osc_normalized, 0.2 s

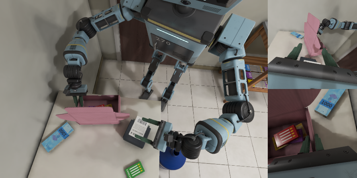R 637 -300 66, 47 30 -83, 54 -84 0, 18. L 611 87 247, 11 -95 -30, -99 -12 1, 69. Base. Camera 760 120 921, -39 -21 -90, -51 86 2

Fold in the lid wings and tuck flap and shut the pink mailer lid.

[0.000, 0.000, 0.000, 0.000, 0.000, 0.000, 0.86, 0.000, 0.000, 0.000, 0.000, 0.000, 0.000, -0.26, 0.000, 0.000, 0.000]
